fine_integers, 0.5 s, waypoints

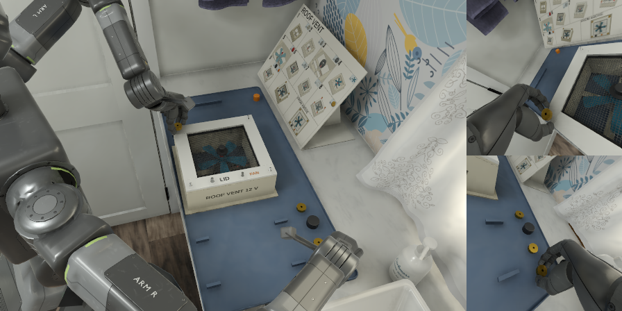R 470 -459 19, 1 0 -100, 95 30 1, 18, tips 15 29 124, 23 61 125, 6 61 125, -10 40 63, -21 39 57. L 385 70 114, 0 0 -100, -83 -56 0, 30, tips 15 -24 125, 24 -69 125, 7 -69 125, -10 -40 66, -22 -39 59. Base. Camera 38 -630 822, 42 53 -74, 80 -61 2
47036,-45937,1882,18590,25266,75,1755,1516,2878,12422,2350,6119,12543,587,6145,12511,-992,3993,6331,-2138,3924,5702,38503,7005,11387,27747,-14686,-43,3011,1480,-2394,12454,2400,-6936,12545,683,-6873,12527,-975,-4023,6577,-2160,-3902,5920,0,0,0

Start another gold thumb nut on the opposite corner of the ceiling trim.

47546,-42167,5686,14838,27681,75,255,1521,3806,12215,2269,5631,12344,549,5554,12241,-986,3990,5873,-2087,3954,5393,38530,7036,11378,27749,-14686,-50,3051,1466,-2406,12454,2398,-6941,12543,689,-6852,12528,-976,-4026,6592,-2114,-3934,5905,-3,13,-2
